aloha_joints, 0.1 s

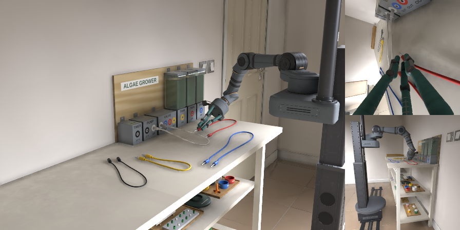R joints 54 -32 85 73 -87 -83 -104, 579 -18 895, 15 88 -44, 82 -36 -44, 16. Torso joints 862. Base. Camera -341 1592 1414, 55 -80 -24, -83 -56 -1
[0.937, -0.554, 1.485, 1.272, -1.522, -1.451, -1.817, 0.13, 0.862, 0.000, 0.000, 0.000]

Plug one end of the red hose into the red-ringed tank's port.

[1.009, -0.600, 1.401, 1.436, -1.414, -1.388, -1.907, 0.00, 0.862, 0.000, 0.000, 0.000]
